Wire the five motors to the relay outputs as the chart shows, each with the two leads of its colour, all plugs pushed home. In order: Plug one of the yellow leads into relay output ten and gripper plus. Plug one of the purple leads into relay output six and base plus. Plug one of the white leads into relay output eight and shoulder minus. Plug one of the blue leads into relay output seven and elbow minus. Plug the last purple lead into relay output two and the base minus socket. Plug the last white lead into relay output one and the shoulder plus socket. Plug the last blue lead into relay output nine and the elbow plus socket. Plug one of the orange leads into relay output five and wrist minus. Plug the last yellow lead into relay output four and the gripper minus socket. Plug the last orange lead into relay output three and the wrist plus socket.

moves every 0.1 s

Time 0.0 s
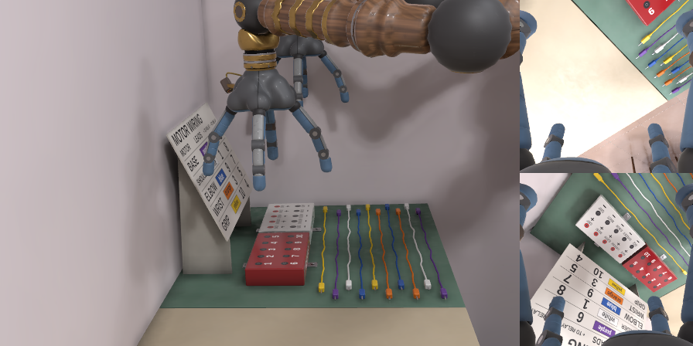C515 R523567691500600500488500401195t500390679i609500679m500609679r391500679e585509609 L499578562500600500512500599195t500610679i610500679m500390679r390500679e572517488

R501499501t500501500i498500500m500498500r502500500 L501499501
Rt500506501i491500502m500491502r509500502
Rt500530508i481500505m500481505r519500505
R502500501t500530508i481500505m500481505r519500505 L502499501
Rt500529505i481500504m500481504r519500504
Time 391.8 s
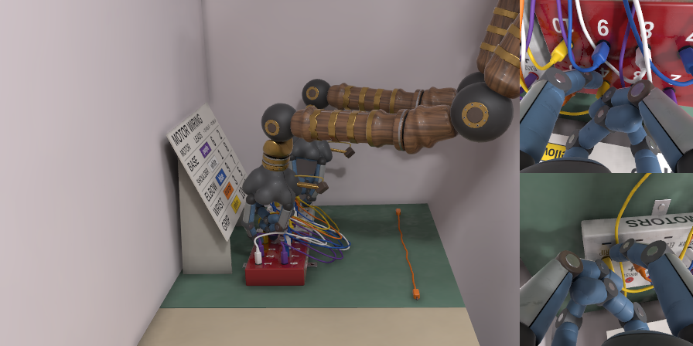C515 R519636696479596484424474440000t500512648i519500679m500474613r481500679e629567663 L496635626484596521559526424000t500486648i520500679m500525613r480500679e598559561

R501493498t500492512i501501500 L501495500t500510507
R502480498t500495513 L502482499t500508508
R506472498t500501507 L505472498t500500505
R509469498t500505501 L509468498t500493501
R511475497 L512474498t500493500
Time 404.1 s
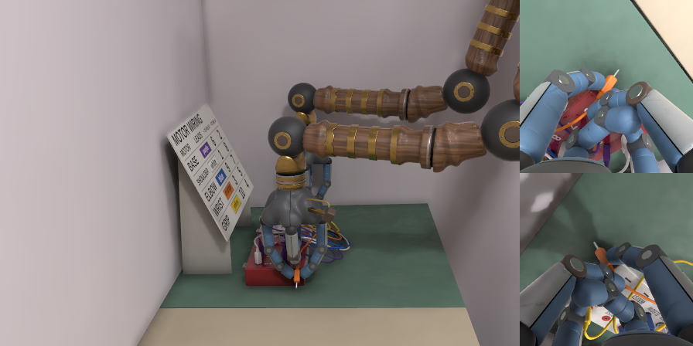C515 R525640704500600500488500401000t500517652i514500679m500476612r487500678e622565665 L511640584500600500488500401000t500482650i516501679m500524612r488500678e609565548

R501498500 L501498498
R501492500 L501490498
R501484498 L501483501
R501477495500501501500 L502477504500499500500
R502470491496506502500 L505467510504495501500
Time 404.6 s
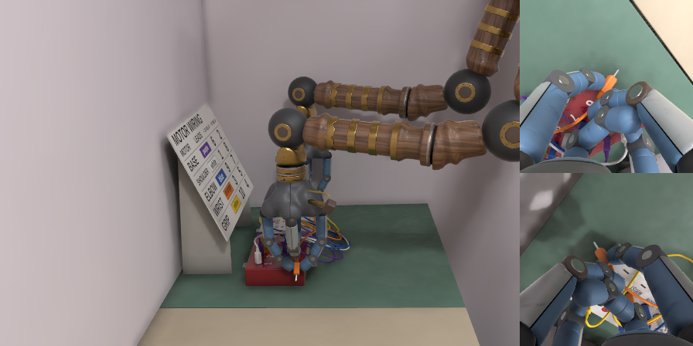C515 R525635704500600500488500401000t500517652i514500679m500476612r487500678e623565664 L511636584500600500488500401000t500483650i516501679m500524612r488500678e610565548

R503466487492511504500e501501495 L507459514508490502500
R504464485491513505500 L507458516510487502500
R503465484490514505500 L505462518511486502500
R497472486490514505500 L498474519511486502500
R492480488490513505500 L491487520511487502500
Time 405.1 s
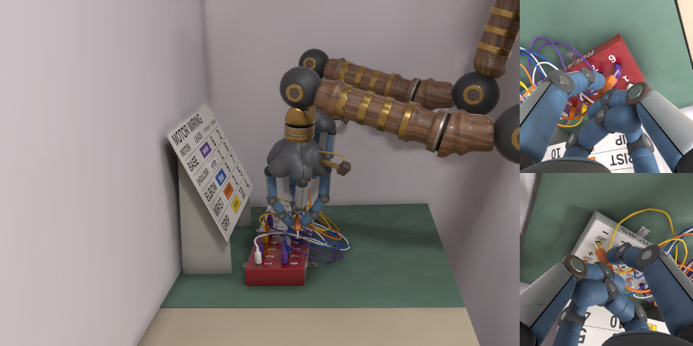C515 R525616695488598486465483408000t500517651i514500679m500476612r487500678e627566662 L512614594492598517511518402000t500482649i516501679m500524612r488500678e614567548

R487489490489513505500 L486496522511487502500
R483495492490513506500 L483499522511486503500
R481498492490513506500 L483500522511486503500
R481499492490514506500 L485500522511486503500
R481499492491514506500 L485500523511486504500
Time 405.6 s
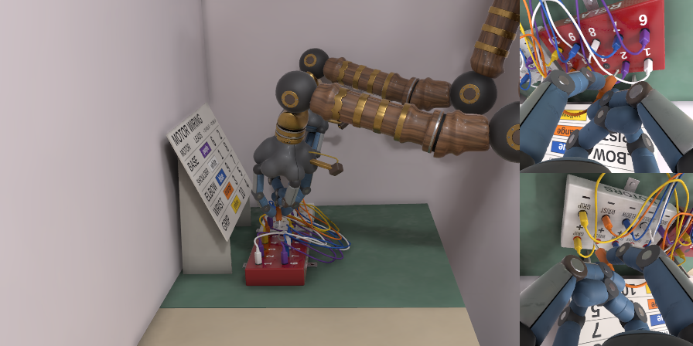C515 R515613690474592472446462425000t500517652i514500679m500476612r487500678e625566662 L502613607481593533534537414000t500483650i516501679m500524611r488500678e613566550

R481500492491513506500 L484500522512486504500
R481502492490513506500 L485501521512486504500
R483505493491513506500 L486506519511487503500
R487517494494510505500 L490518515508491503500
R491529495497506503500 L494530510504495502500
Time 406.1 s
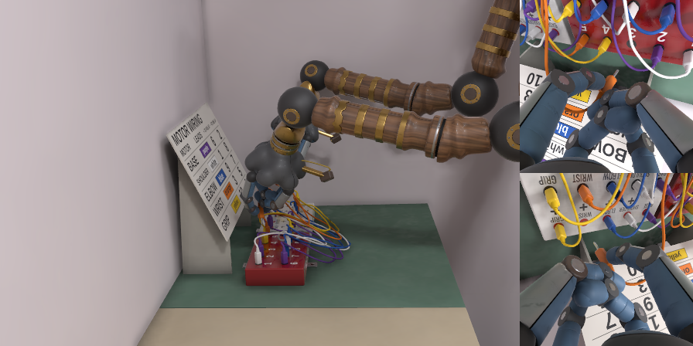C515 R504617686458584466435446447000t500517651i514500679m500476612r487500678e626566661 L493617619468584543550554432000t500483649i516501679m500524612r488500678e614567551

R496529498499503502500 L498531504
R500523499 L499525500501499501500
R502513500 L501514498
hold
R502500499
